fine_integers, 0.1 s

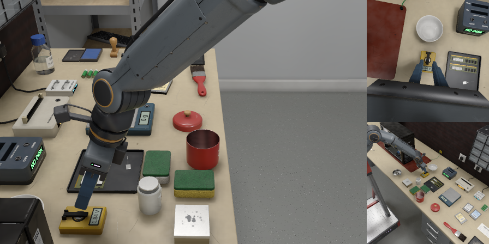R 300 668 82, 0 38 -92, 100 1 1, 30. Camera -253 445 639, 83 2 -56, 2 -100 -1
30016,66751,8161,-20026,-20160,-4026,2960

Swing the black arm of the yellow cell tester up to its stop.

30015,66861,7543,-20040,-20142,-4027,2660
